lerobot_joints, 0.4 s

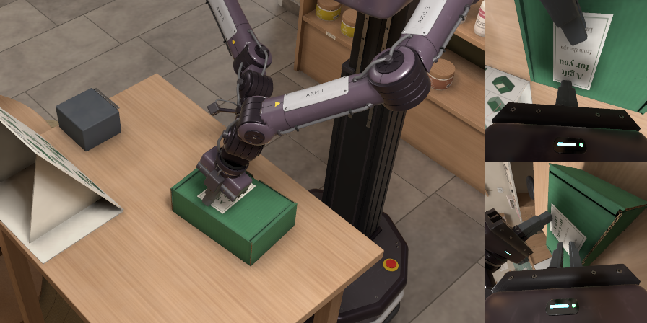R joints 12 39 -77 101 27 -28 -54, 424 -27 97, 72 39 -57, -50 -28 -82, 11. L joints 72 12 -112 70 -40 -7 147, 520 -32 93, 17 -30 -94, 1 95 -31, 0. Torso joints 922. Base. Camera 1365 726 1385, -55 -43 -72, -64 76 3
{"right_j1.pos": 12.3, "right_j2.pos": 38.7, "right_j3.pos": -77.2, "right_j4.pos": 100.6, "right_j5.pos": 26.8, "right_j6.pos": -27.6, "right_j7.pos": -54.1, "right_grip.pos": 10, "left_j1.pos": 71.9, "left_j2.pos": 12.3, "left_j3.pos": -111.9, "left_j4.pos": 69.8, "left_j5.pos": -39.5, "left_j6.pos": -6.7, "left_j7.pos": 147.0, "left_grip.pos": 0, "t1.pos": 922.2, "forward.pos": 0.0, "left.pos": 0.0, "turn_left.pos": 0.0}

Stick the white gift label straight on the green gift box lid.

{"right_j1.pos": 11.2, "right_j2.pos": 38.9, "right_j3.pos": -78.0, "right_j4.pos": 100.7, "right_j5.pos": 27.3, "right_j6.pos": -27.5, "right_j7.pos": -54.4, "right_grip.pos": 11, "left_j1.pos": 72.3, "left_j2.pos": 15.1, "left_j3.pos": -110.9, "left_j4.pos": 76.6, "left_j5.pos": -40.7, "left_j6.pos": -10.6, "left_j7.pos": 148.9, "left_grip.pos": 0, "t1.pos": 921.6, "forward.pos": -0.1, "left.pos": 0.1, "turn_left.pos": 0.0}
